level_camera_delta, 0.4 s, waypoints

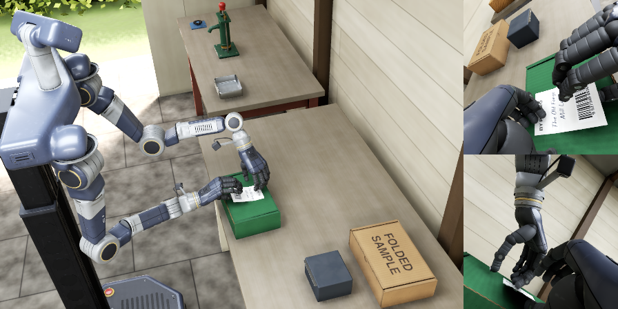R -82 1203 1301, 83 50 23, 48 -87 14, 34, tips 16 20 124, 21 70 125, 3 69 125, -12 67 121, -28 70 110. L -24 1218 1354, -3 100 4, -59 -6 81, 44, tips 15 -17 124, 21 -76 125, 4 -76 125, -12 -77 122, -27 -80 109. Base. Camera 1314, -5 62 78, 100 8 0

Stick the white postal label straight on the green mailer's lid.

R499500501500499500511t499491499i500502500m500503501r500506501l500505500 L499503501502501501502t500500500i500498500m500498501r500500500l500500500 B500500500
